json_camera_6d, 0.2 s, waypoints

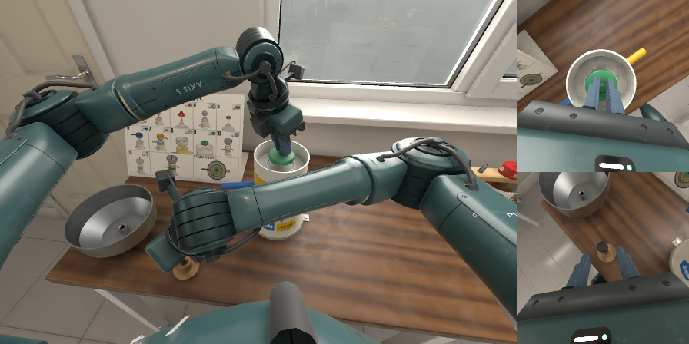R -156 132 404, -46 37 81, 61 -53 59, 46. L 56 -55 472, 27 56 78, 59 55 -59, 12. Base. Camera 532, 0 -74 -67
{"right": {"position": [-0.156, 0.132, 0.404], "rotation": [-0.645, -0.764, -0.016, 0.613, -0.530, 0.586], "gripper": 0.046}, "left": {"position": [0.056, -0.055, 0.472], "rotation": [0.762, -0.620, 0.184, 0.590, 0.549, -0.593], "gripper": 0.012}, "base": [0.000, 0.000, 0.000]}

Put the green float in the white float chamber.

{"right": {"position": [-0.155, 0.132, 0.405], "rotation": [-0.645, -0.764, -0.016, 0.613, -0.530, 0.586], "gripper": 0.046}, "left": {"position": [0.056, -0.047, 0.479], "rotation": [0.763, -0.620, 0.185, 0.590, 0.549, -0.593], "gripper": 0.000}, "base": [0.000, 0.000, 0.000]}
